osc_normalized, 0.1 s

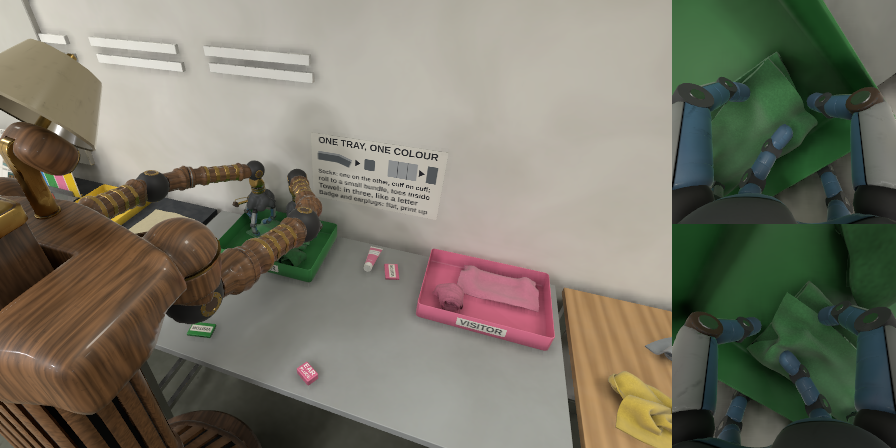R 902 -117 836, 7 0 -100, 2 100 0, 39, tips 0 -55 179, 72 0 179, 0 4 167, -75 0 179. L 906 74 838, 6 -1 -100, 1 100 -1, 33, tips 0 55 179, 71 0 179, 0 2 166, -74 0 179. Base. Camera -354 -724 1908, 76 27 -60, 33 -94 -1

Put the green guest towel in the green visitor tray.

[-0.003, 0.003, 0.011, 0.004, -0.018, 0.000, 0.61, 0.000, 0.000, 0.000, 0.000, 0.000, 0.000, 0.000, 0.000, 0.000, 0.000, 0.000, 0.000, 0.001, 0.000, 0.012, 0.004, -0.017, 0.000, 0.67, 0.000, 0.000, 0.000, 0.000, 0.000, 0.000, 0.000, 0.000, 0.000, 0.000, 0.000, 0.000, 0.000, 0.000, 0.000]
